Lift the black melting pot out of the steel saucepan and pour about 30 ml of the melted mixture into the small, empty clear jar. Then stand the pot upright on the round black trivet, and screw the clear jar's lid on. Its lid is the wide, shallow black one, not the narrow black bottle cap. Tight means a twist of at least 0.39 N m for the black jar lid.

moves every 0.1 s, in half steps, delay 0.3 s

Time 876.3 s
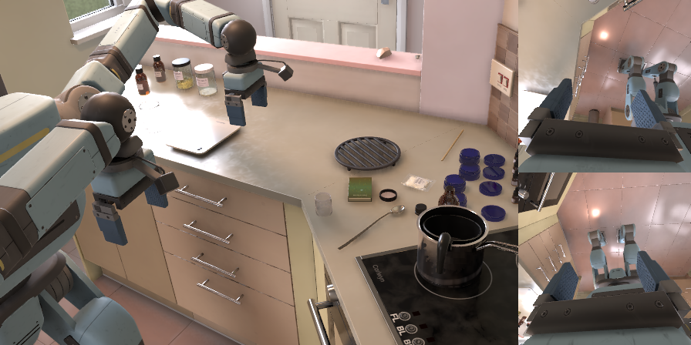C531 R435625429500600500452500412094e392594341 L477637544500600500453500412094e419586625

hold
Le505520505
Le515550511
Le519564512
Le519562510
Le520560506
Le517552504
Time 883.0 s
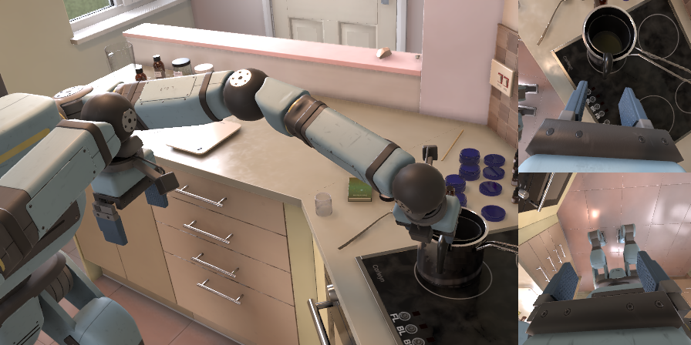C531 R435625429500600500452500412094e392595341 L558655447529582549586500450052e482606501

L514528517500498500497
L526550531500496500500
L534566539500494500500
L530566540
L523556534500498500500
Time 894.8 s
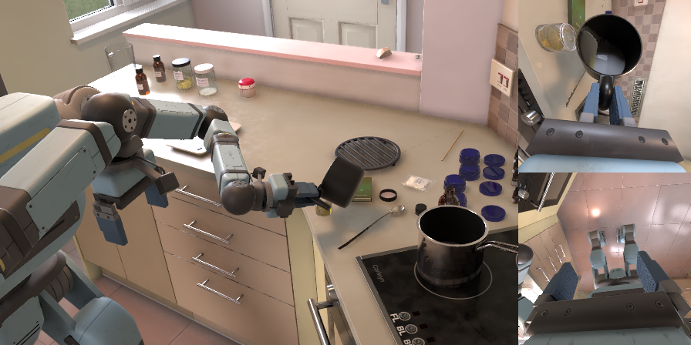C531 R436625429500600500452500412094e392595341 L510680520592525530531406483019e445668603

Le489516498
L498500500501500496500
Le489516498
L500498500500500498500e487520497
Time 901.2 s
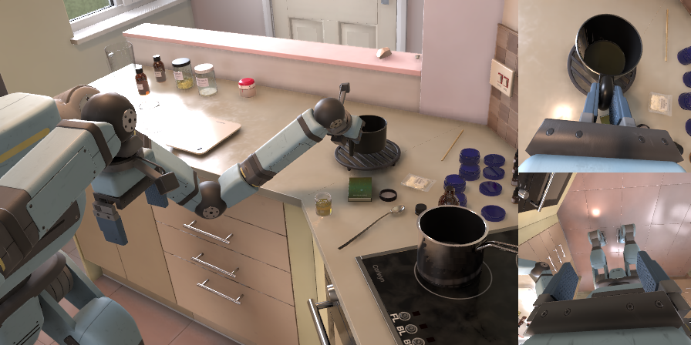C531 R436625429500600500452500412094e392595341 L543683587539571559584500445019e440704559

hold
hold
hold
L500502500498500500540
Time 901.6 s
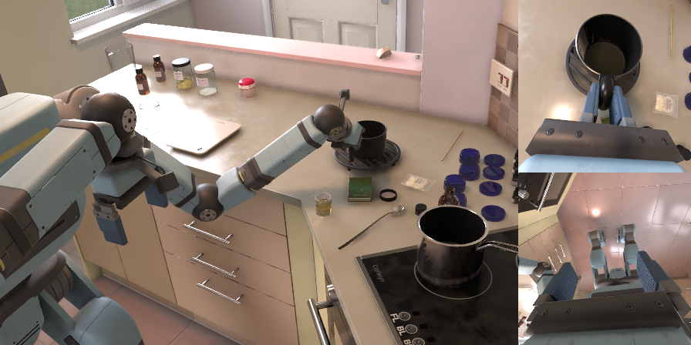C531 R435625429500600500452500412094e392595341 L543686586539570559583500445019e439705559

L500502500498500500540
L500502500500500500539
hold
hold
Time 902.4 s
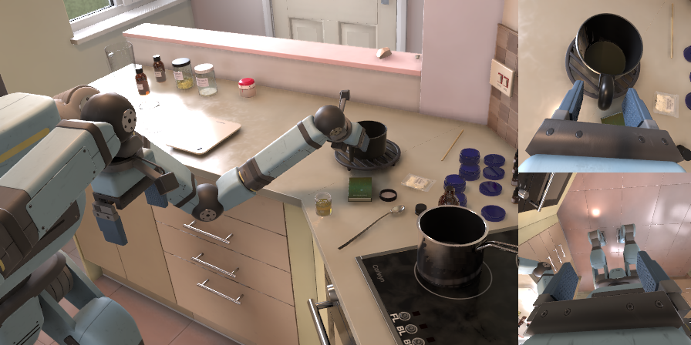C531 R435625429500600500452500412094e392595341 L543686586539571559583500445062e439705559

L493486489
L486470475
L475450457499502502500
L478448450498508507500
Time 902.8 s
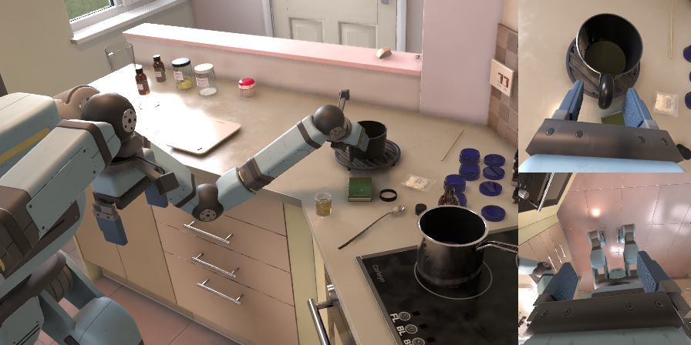C531 R436625429500600500452500412094e392595341 L542685585539571559583500445062e439705559

L496470458495516512500e520486497
L515494468490524519500
L524504474489528521500
L524506474489528521500
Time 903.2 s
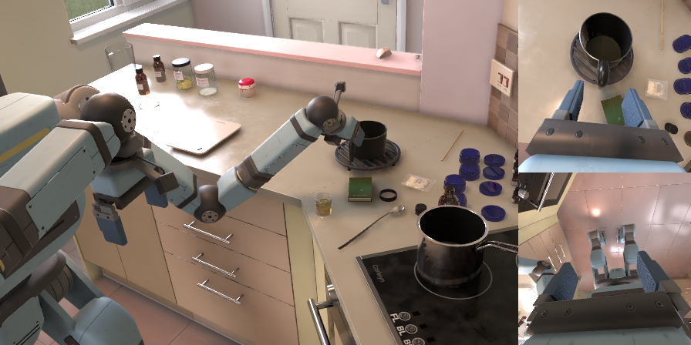C531 R435625429500600500452500412094e392595341 L539676576539574555580502440062e442704556

L522502472490528519500
L522502472490528519500
L523504474489528521500
L523504474489528521500
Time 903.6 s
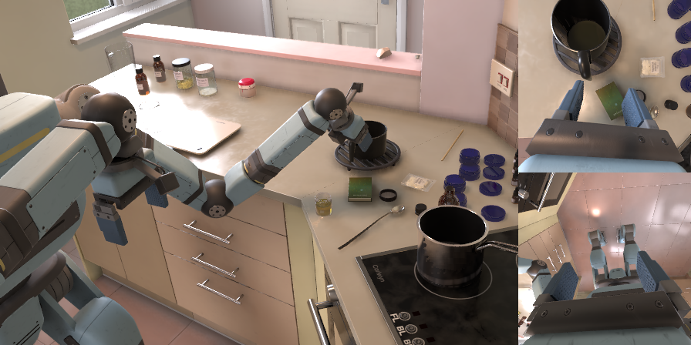C531 R436625429500600500452500412094e392595341 L544677570537584540564508424062e448700555

L521504474490528519500
L521502474490528519500
L521502474489526521500
L521502474491526521500
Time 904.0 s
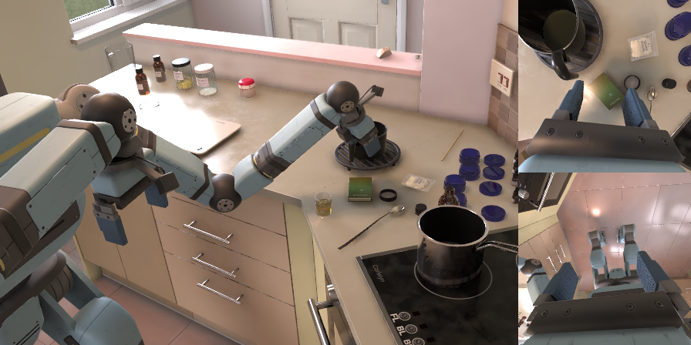C531 R436625429500600500452500412094e392595341 L548677565531591528547511413062e453696554

L520500473490526517500e525468517
L521500474490526517500e518450576
L517502477490526519500e518446576
L516506480491526521500e521448546
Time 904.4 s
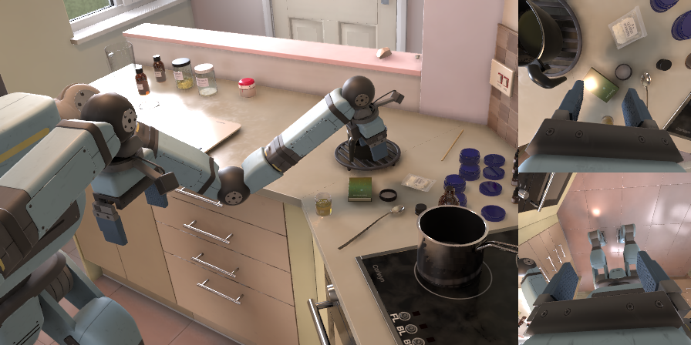C531 R436625429500600500452500412094e392595341 L553678558520597514524509403062e460688554

L518520473489528521500e522458522
L519536477490526519500e519474502
L515564484493518512500e504500491
L506582492495508505500
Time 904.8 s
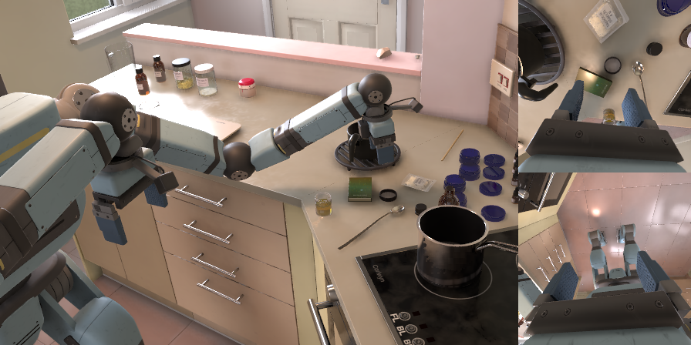C531 R435625429500600500452500412094e392595341 L557680553506600504503504400062e465677566

L501570496
L500544498
L500520500500500500500
hold
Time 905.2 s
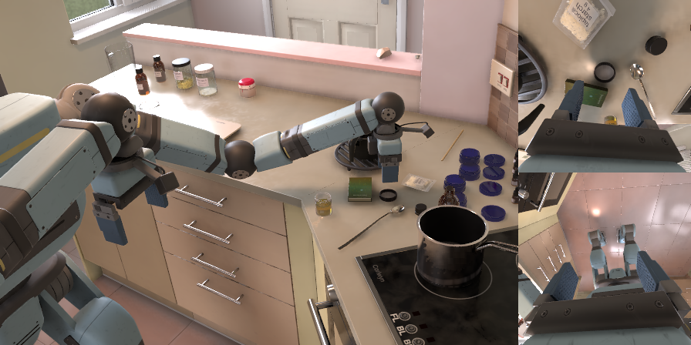C531 R436625430500600500452500412094e392595341 L559695550500600500494500400062e464679564

hold
hold
L500510500500504500500
L500524500500508500500
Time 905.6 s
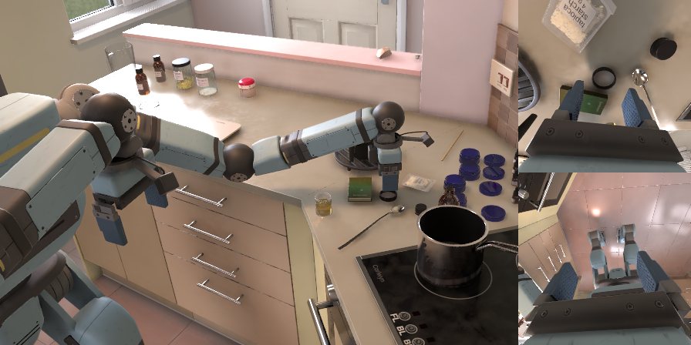C531 R435625429500600500452500412094e392595341 L559697550500600500494500400062e464680564

L500538502500514500500
L500546502500516500500
L500540500500514500500
L500528500500510500500
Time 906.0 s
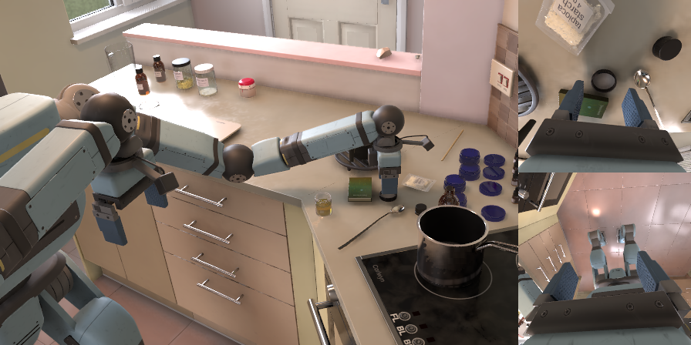C531 R435625429500600500452500412094e392595341 L559702550500600500488500401062e463681564

L500514500
hold
hold
hold
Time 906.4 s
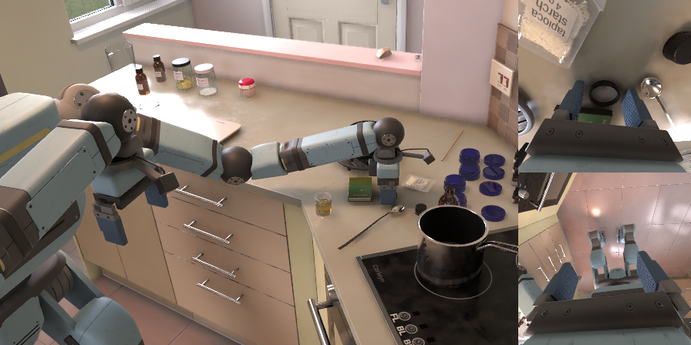C531 R436625429500600500452500412094e392595341 L559709551500600500481500402062e462682565

hold
hold
hold
R507504502504504501472 L498500500500500500475
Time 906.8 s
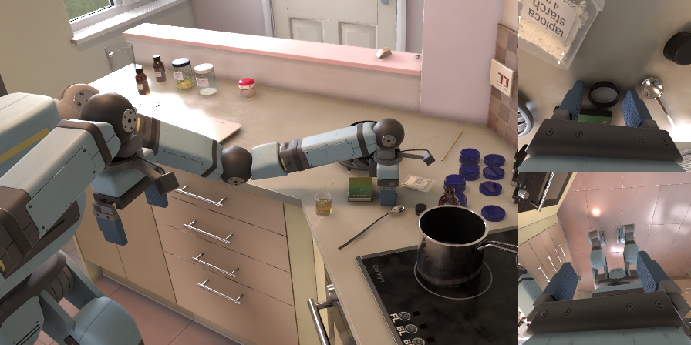C531 R436625429500600500452500412094e392595341 L559709550500600500481500402062e462682565

R516510508511508502500
R528520516519516502500
R540530521527524502500
R549536525533528502500
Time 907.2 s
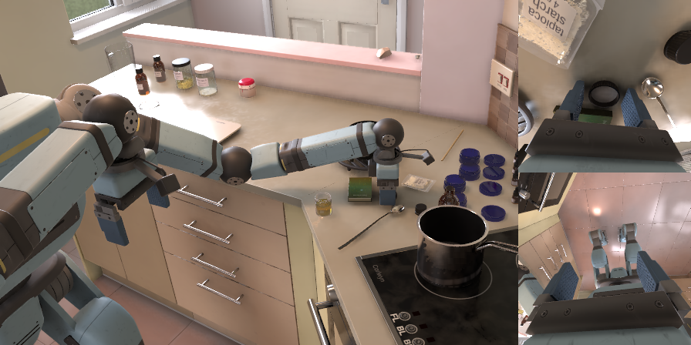C531 R437626430500600502450502413094e392595341 L559708551500600500481500402049e462682565

R554536526535530502500 L502498500500500500493
R556536528537532501500 L502484500
R556536530538532503500 L500466498500502500500
R556536528538530503500 L495444487500504500500
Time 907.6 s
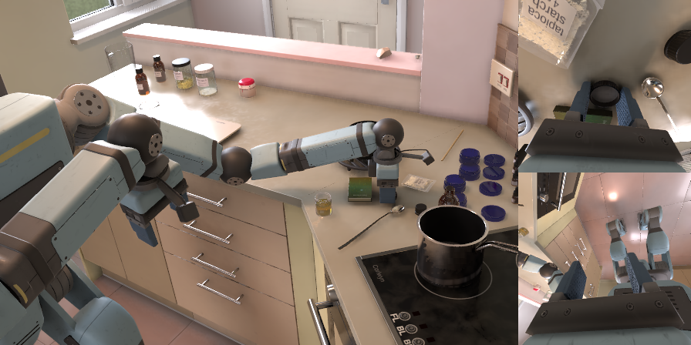C531 R447633435501596527433521428066e395608340 L559708550500600500481500402043e462682565

R556536528537530501500 L486432468500508500500
R556536528537532501500e500558502 L475442440500516500500
R558534525537532501500e499562504 L467460415500522500500
R559534525537532501500e500566508 L463472404500524500500e498508484
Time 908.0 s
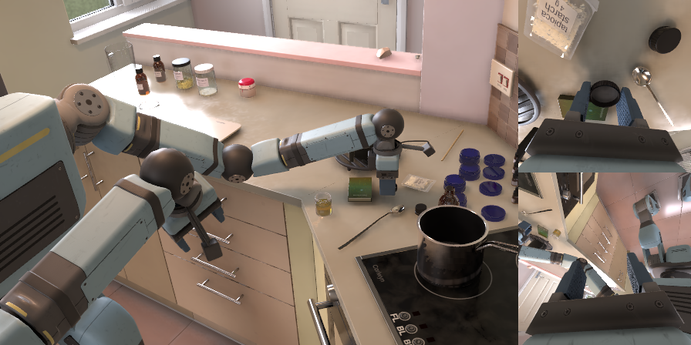C531 R460641442508585552419536454066e396623340 L558697547500600500477500403043e463680565

R559534525537532501500 L462476402500524500500e503492503
R559534525537532501500 L462476402498526500500e510478516
R558532525540532503500 L460476403499526502500e516468517
R558534525540532503500 L460476403499526502500e521464511
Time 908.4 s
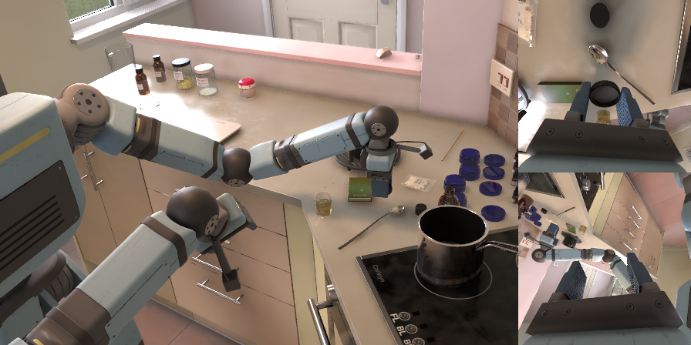C531 R473649447522568570411543486066e396636343 L550690528501600501461501408043e463681563

R559534523537532501500 L462476402498526500500e526460504
R559534523537532501500 L462476402498524500500e529456499
R559532523537532501500 L460476403498524500500e531452491
R560532520538532503500 L462474402498526500500e533448484
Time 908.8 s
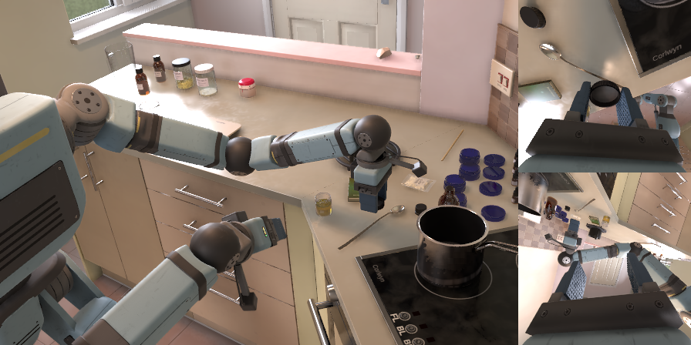C531 R486656452539547579410540520066e396650348 L541684506500600500443501418043e468673565

R560532520538534503500 L462474402498526500500e536444477
R560534520537534501500 L463476404500524500500e535442473
R558532519537532501500 L464478412500522500500e533442467
R558534519537532501500 L473482432499518502500e524454474
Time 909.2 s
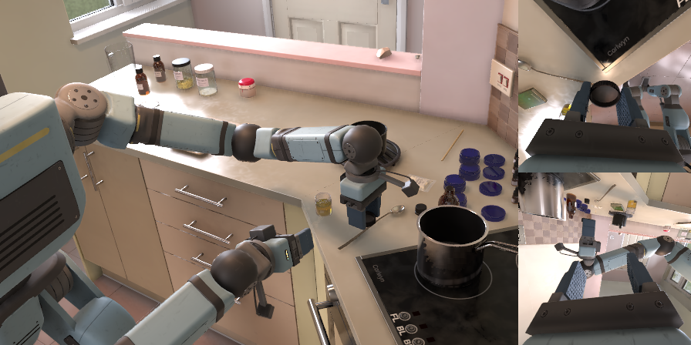C531 R499664457557526578418527551066e397663357 L532679485501600500429500430043e475662562

R560532520535530502500 L483488457499512502500e514476480
R560528527529526501500 L493496481
R560520529521520501500 L499500494
R554512534513510501500
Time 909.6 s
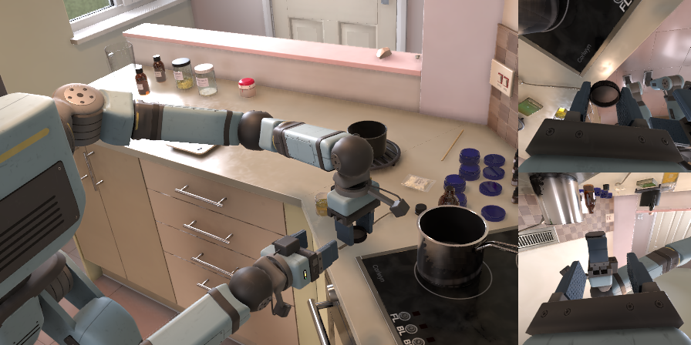C531 R510670461572508568431511572066e397672366 L527675471500600500420500439043e479654557

R547504534504504501500
R541500525 L502500500
R531500519
R519498510
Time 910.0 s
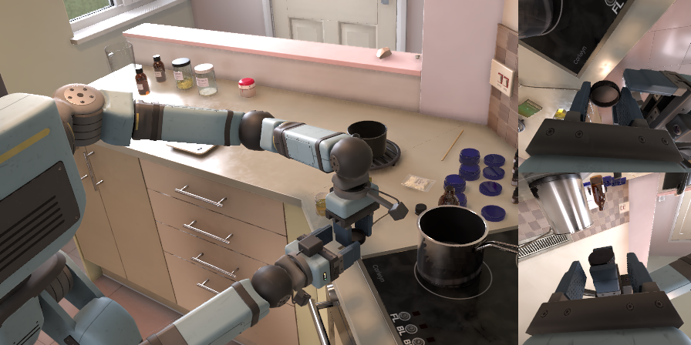C531 R524674468580500560440500580066e404670383 L526675469500600500420500440043e480653555

hold
hold
hold
R500500500500500500473
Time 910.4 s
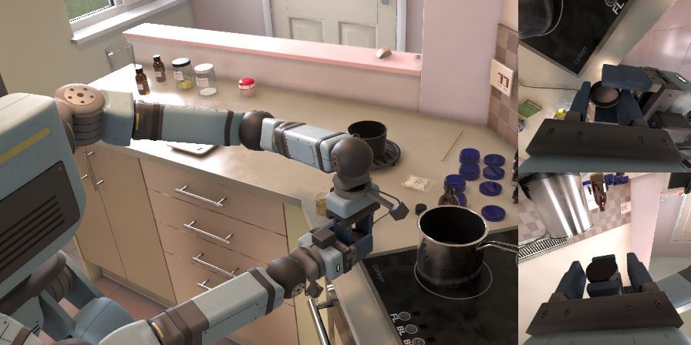C531 R528674471580500560440500580066e410660386 L526675469500600500420500440043e480653555

hold
hold
hold
hold
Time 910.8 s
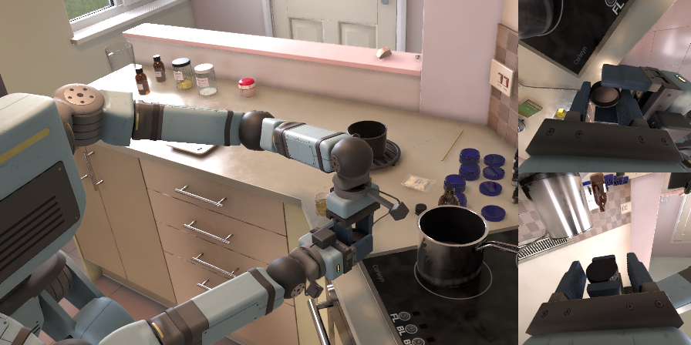C531 R528674471580500560440500580062e410660386 L526675469500600500420500440043e480653555

hold
R499500502500500500493
R499500502500500500504
hold
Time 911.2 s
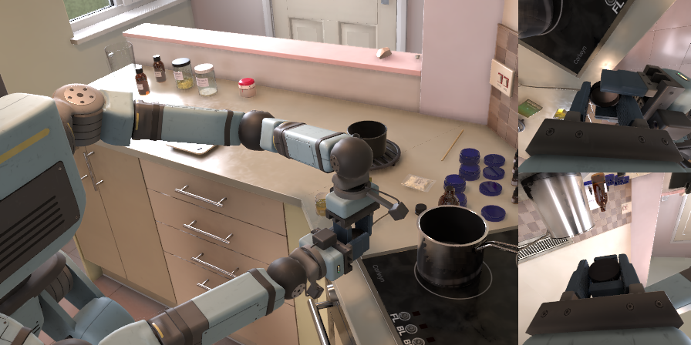C531 R528674470580500560440500580044e410660386 L526675470499600500420500440043e480653555

hold
hold
hold
L500500500500500500500
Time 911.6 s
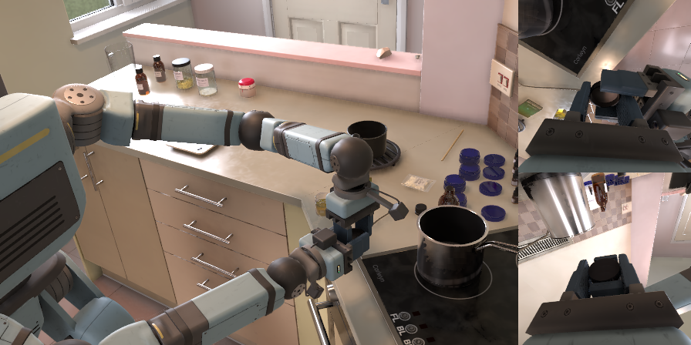C531 R528674470580500559441500580044e410660386 L526675470499600500420500441043e480653555

hold
hold
R499500502
L500500500
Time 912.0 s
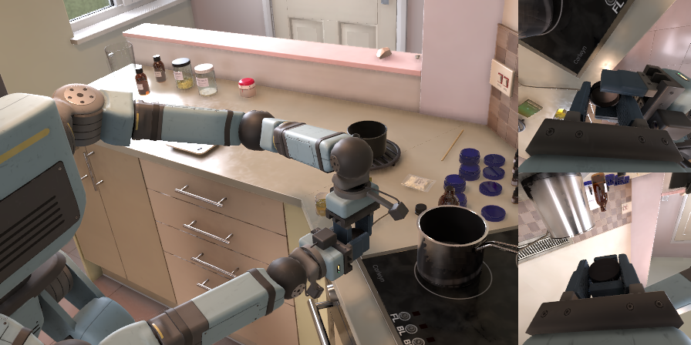C531 R528674470580500559441500580044e410660386 L526675470499600500420500441043e480653555

hold
hold
hold
L500500500500500500517
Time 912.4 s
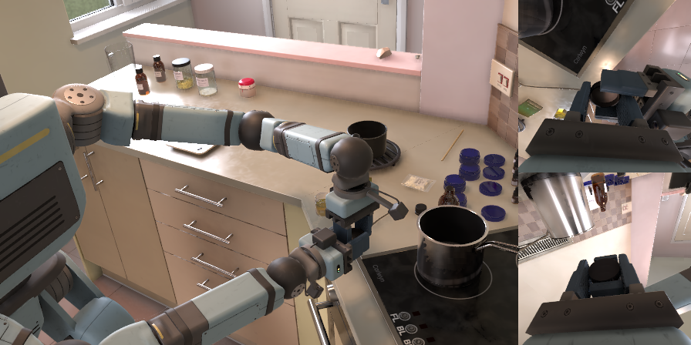C531 R528674471580500559441500580044e410660386 L526675470499600500420500441043e480653555

hold
L500500498
hold
hold
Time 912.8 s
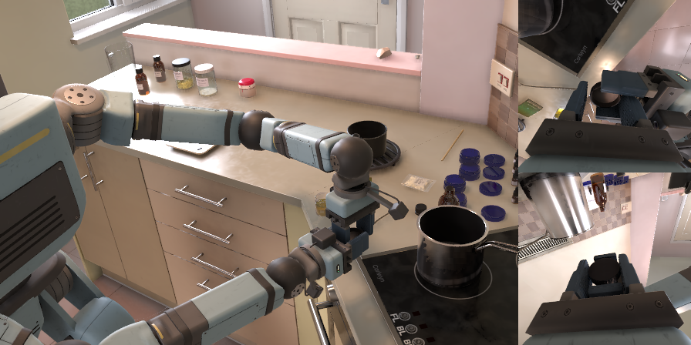C531 R528674471580500560440500580044e410660386 L526675470499600500420500441060e480653555

hold
L500496500
L502484500500500498500e505480505
L501472498e510464506
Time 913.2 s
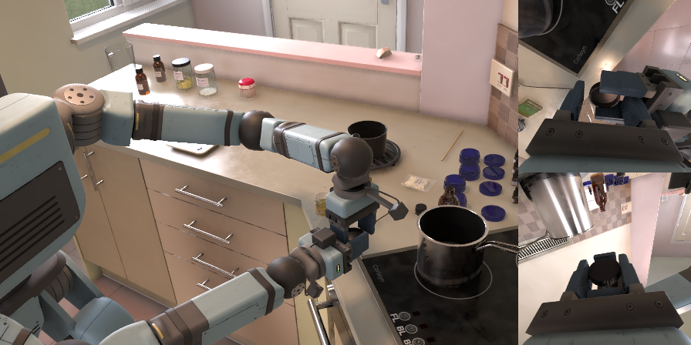C531 R528674471580500560440500580044e410660386 L526675470499600500420500441060e480653555

L500458498e509464504
R500500500505500503500 L500452500e509464502
R500500500520500516500 L500458500e507466504
R500500500540500529500 L500472502e505472505
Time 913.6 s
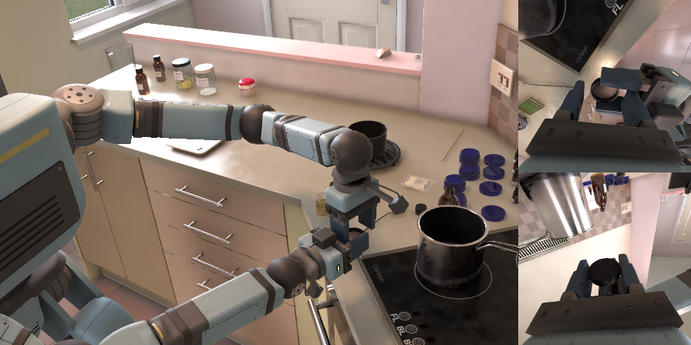C531 R528674471580500560440500580044e410660386 L526669469500600500420500441060e482647556

R500500500560500545500 L500486500
R500498500575500556500 L500496500
R500500500580500561500
R500500500580500561500
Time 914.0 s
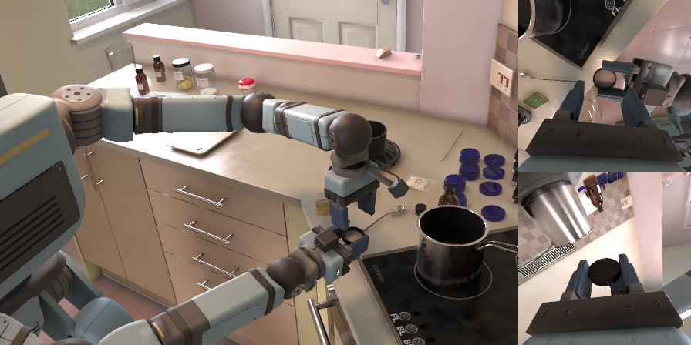C531 R528674471580500560444464575044e411658385 L526662470500600500420500440060e483642556

R500500500580500561500
R500500500582500560500
R502500500580500561500
R502500500580500561500
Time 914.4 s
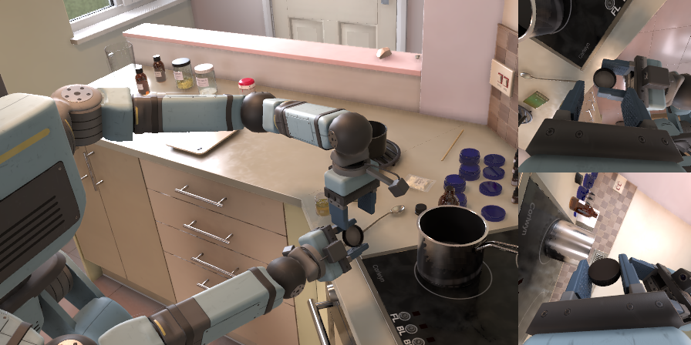C531 R528674471580500559475409534044e411656385 L526662470500600500420500441060e483642556

R500500500580500561500
R498500500583500562500
R500500500582500560500
R500500500582500560500
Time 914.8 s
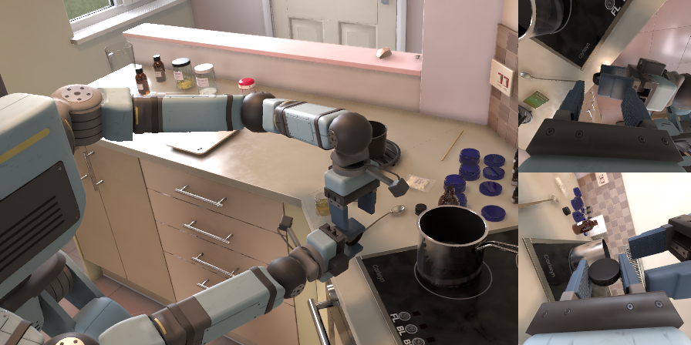C531 R528674471580500559520406474044e412656385 L526662470500600500420500441060e483642556

R500500500580498561500e503486497 L500504500
R500500500578498559500 L500512500
R500500500565500548500 L500528500
R500500500548500536500 L500542500
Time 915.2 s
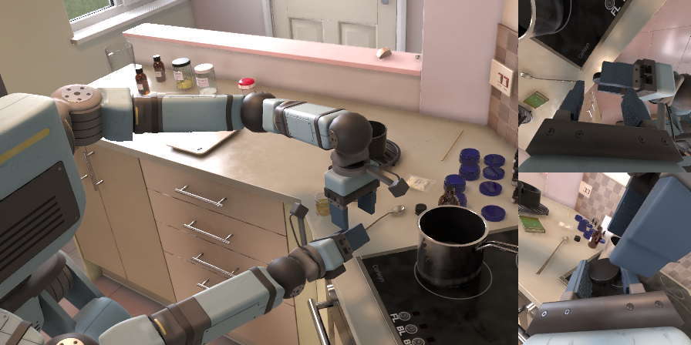C531 R528674471580500559551448431044e411656385 L526662470500600500420500441060e483642556

R500500500525500519500 L500546500
L500538500
L500528500
R500500500 L500518500
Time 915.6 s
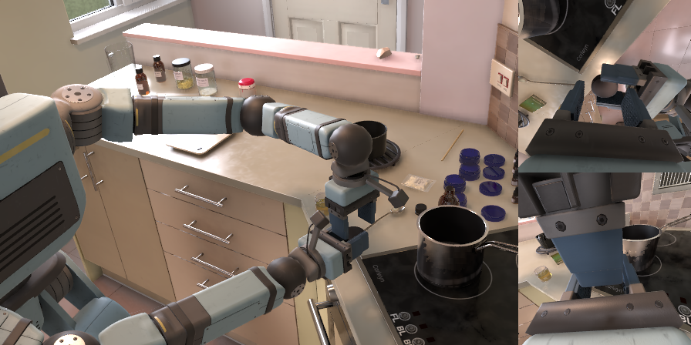C531 R528674471580500560560500420044e412654385 L526671469500600500420500441060e482645557

L500508500
hold
hold
L500500500500500500478
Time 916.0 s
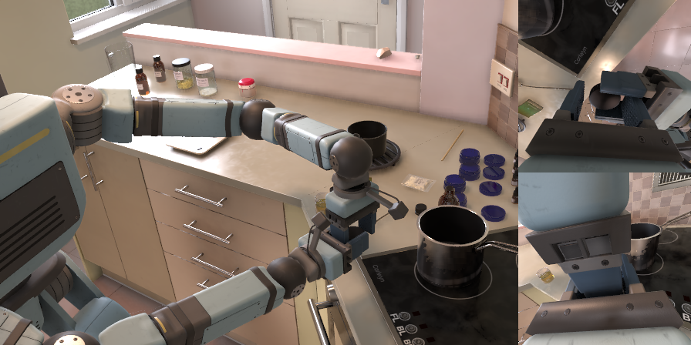C531 R528674471580500560560500420044e412654385 L526675469500600500420500441060e482647557

hold
hold
hold
hold
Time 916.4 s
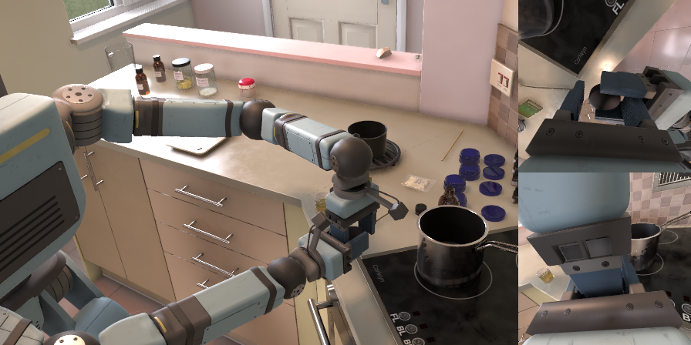C531 R528674471580500560560500420044e412654385 L526675469500600500420500441044e482647557

L500500500500500500492
hold
hold
R500500500500500500522
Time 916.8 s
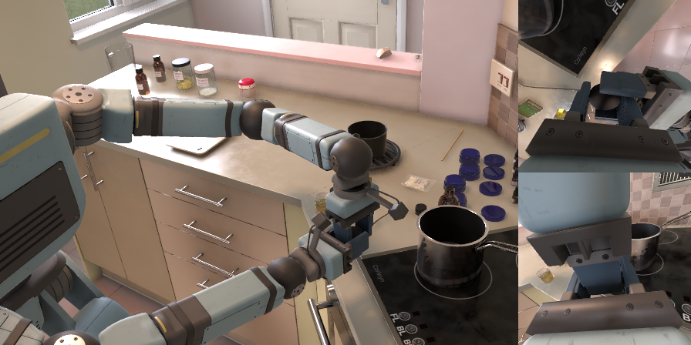C531 R528674471580500560560500420044e412654385 L526675469500600500420500441043e482647557

hold
hold
hold
hold
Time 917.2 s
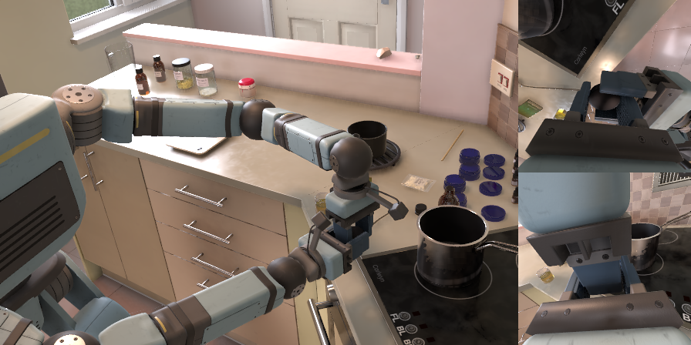C531 R528674471580500560560500420056e412654385 L526675470500600500420500441043e482647557

hold
R498500499
R487500491
R472500478e480526460
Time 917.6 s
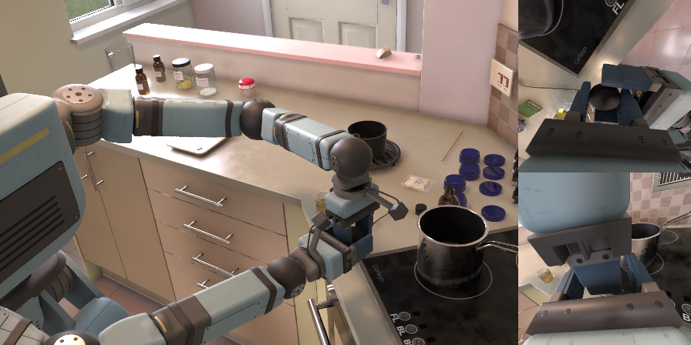C531 R528674471580500560560500420066e412654385 L526675469500600500420500441043e482647557

R452500462e475512432
R439498453 L500500500500498500500
R447498461 L499500504500494500500
R465500475 L497502513500488500500
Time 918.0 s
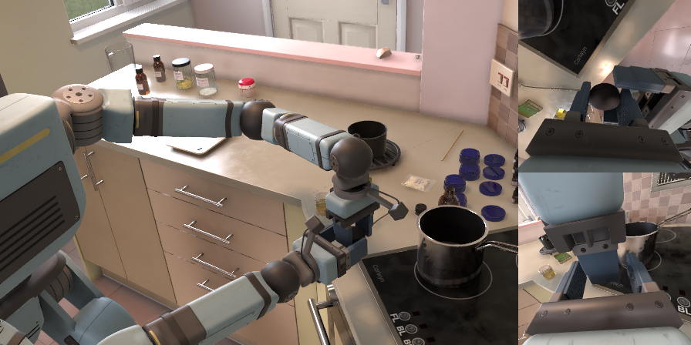C531 R522674466580500560560500420066e408658376 L526675469500600500420500441043e482647557

R484502492 L498504525500476500500
L496504536500464500500
L493504549500452500500
L491506558500442500500e482500554
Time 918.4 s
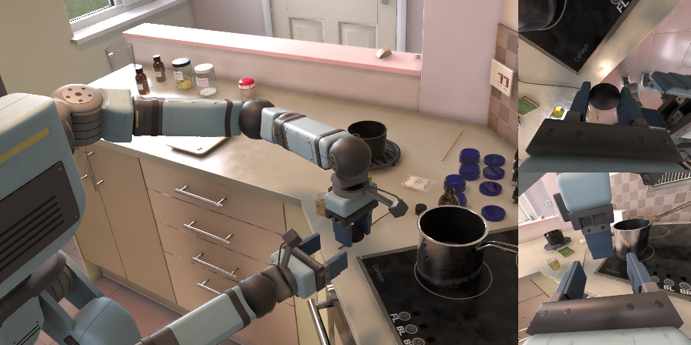C531 R514674460580500560560500420066e405655365 L526675472500600500426500432043e481648560

L492508568500432500500e478498561
L491510574498424500500e472500564
R500500498 L490510577499422502500
L490508577500422502500
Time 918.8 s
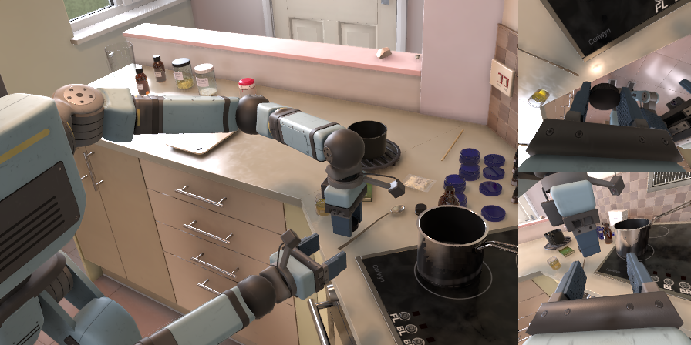C531 R514674460580500560560500420066e405655365 L524677485501600500462500408043e477648571

L489508575500422502500
L489510573499424502500
L489510575495424503500
L489510575493422506500
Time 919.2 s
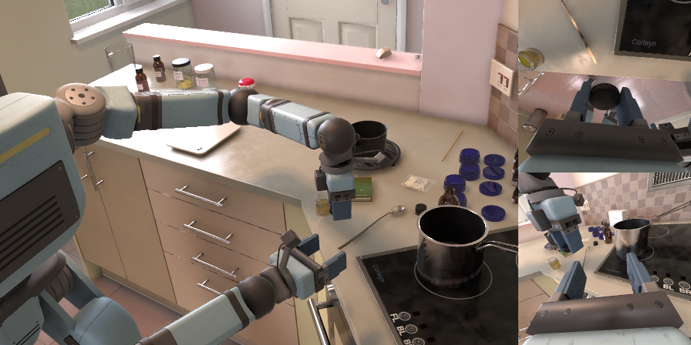C531 R514674460580500560560500420066e405655365 L522679501500600500521500402043e469648586

L491508572491422506500e456476564
L491508572489424507500e454464565
L491510572489424507500
L490510570489424507500
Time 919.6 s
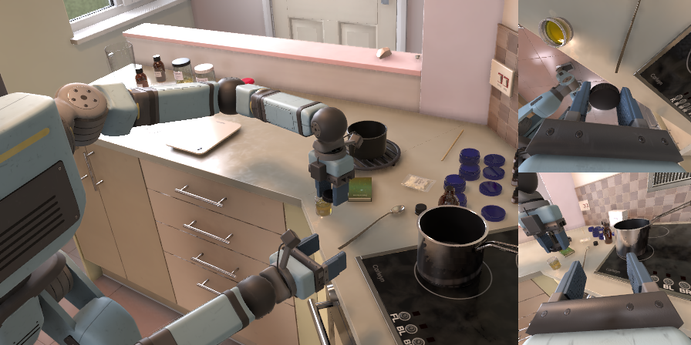C531 R514674460580500560560500420066e405655365 L520681518498600494572497430043e460644600

L491508566491430506500
L494506559491438506500
L495508547493450504500
L494512534495464503500
